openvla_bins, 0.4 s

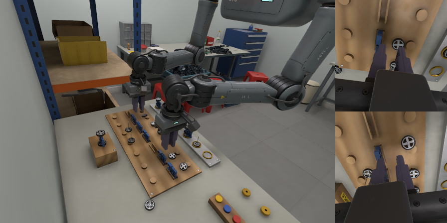R -132 -16 777, -9 84 54, 84 -22 49, 20. L 2 112 601, -9 84 54, 84 -23 49, 20. Base. Camera 481, 9 -84 -53

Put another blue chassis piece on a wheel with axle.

112 139 123 128 128 128 53 112 138 123 127 129 128 53 128 128 128
